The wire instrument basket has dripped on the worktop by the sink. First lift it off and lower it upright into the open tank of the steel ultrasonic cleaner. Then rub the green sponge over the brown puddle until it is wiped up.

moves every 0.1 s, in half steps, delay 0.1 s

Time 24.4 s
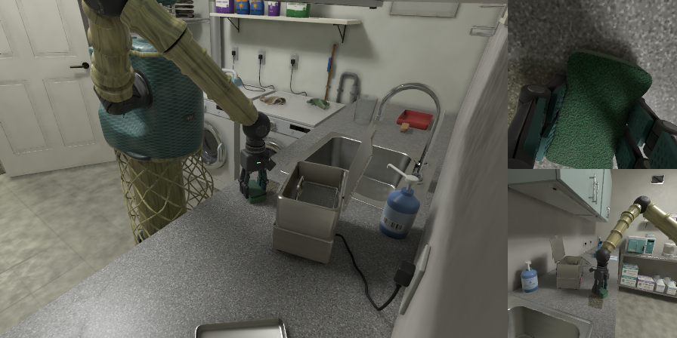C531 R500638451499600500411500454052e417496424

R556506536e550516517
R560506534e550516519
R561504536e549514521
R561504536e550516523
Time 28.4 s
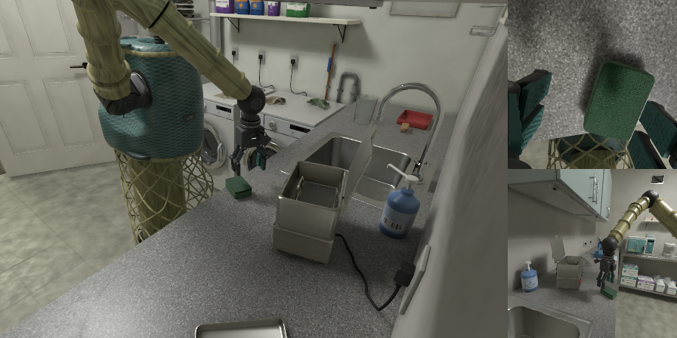C531 R497619458500600500411500454082e407487429

R584470520e552508518
R567476517e542506516
R548484513e529506511
R528490507
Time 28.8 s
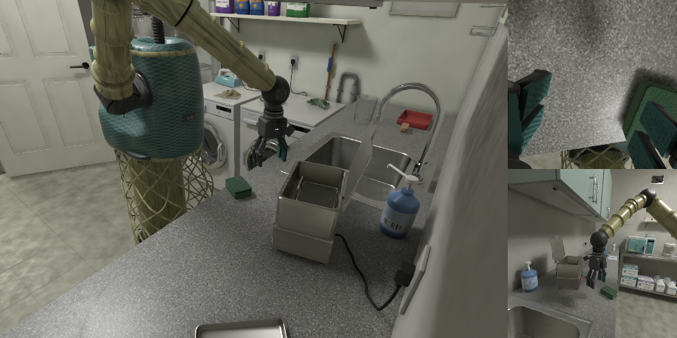C531 R513613462499600500411499454082e418488433

hold
hold
R500500500
hold
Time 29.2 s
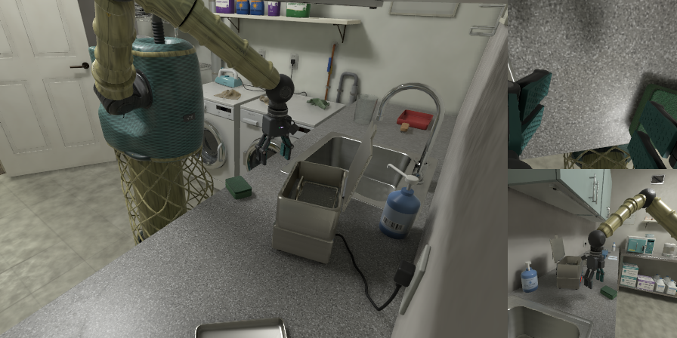C531 R515612463500600500411500454082e420489434

hold
hold
hold
hold
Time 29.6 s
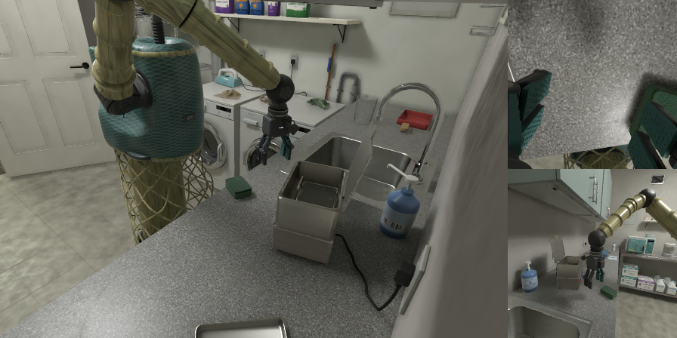C531 R515612463500600500411500454082e420489433

hold
hold
hold
hold
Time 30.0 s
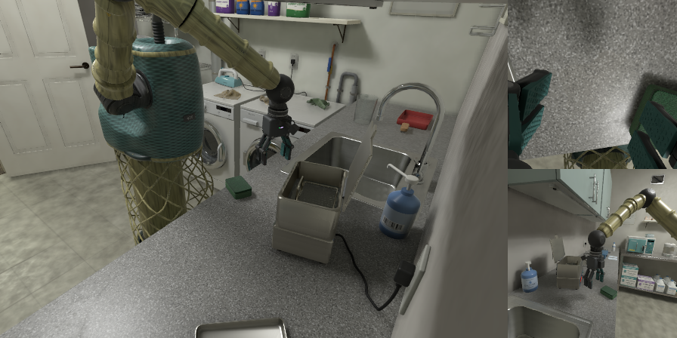C531 R515612463500600500411500454082e420489433

hold
hold
hold
hold
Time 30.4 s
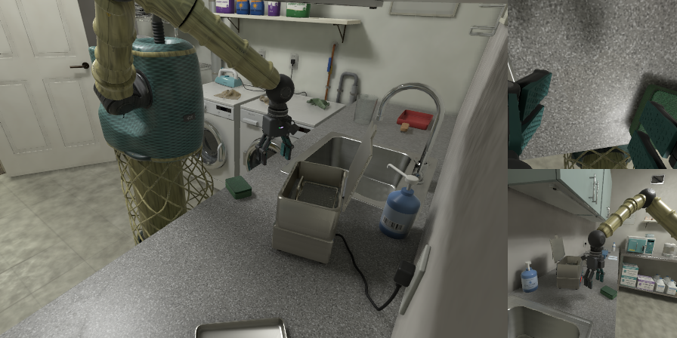C531 R515612463500600500411500454082e420489433

done
